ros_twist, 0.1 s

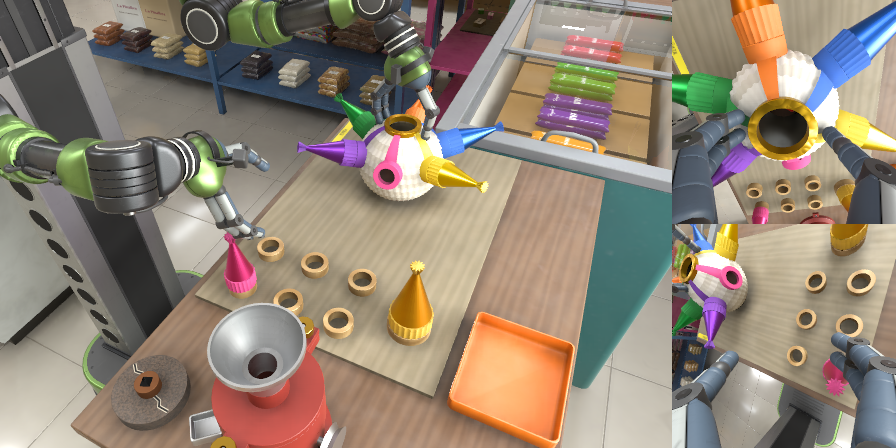R 471 -73 187, 33 50 -80, 33 -85 -40, 102, tips 0 -60 146, 12 59 146, -12 59 147. L 596 256 168, 0 0 -100, 96 -26 0, 85, tips 0 52 145, 12 -50 147, -12 -50 146. Base. Camera 858 -540 688, -34 64 -69, 90 44 -3

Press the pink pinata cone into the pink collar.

right_twist: {linear: {x: -0.019, y: -0.060, z: -0.015}, angular: {x: -0.53, y: 0.46, z: -0.22}}
right_gripper: {position: 0.102}
right_thumb: {thumb_x: 0.000, thumb_y: 0.000, thumb_z: 0.000}
right_index: {index_x: 0.000, index_y: 0.000, index_z: 0.000}
right_middle: {middle_x: 0.000, middle_y: 0.000, middle_z: 0.000}
left_twist: {linear: {x: -0.001, y: 0.004, z: 0.004}, angular: {x: 0.00, y: 0.00, z: 0.00}}
left_gripper: {position: 0.084}
left_thumb: {thumb_x: 0.000, thumb_y: 0.000, thumb_z: 0.000}
left_index: {index_x: 0.000, index_y: 0.000, index_z: 0.000}
left_middle: {middle_x: 0.000, middle_y: 0.000, middle_z: 0.000}
cmd_vel: {linear: {x: 0.000, y: 0.000}, angular: {z: 0.00}}
